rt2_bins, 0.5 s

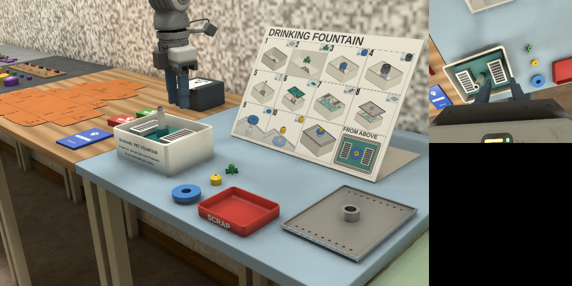R 648 188 153, 0 0 -100, -4 -100 0, 40. Camera 150 -690 444, 52 77 -37, 82 -57 -6

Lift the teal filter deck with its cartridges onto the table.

0 118 173 130 128 129 170 162
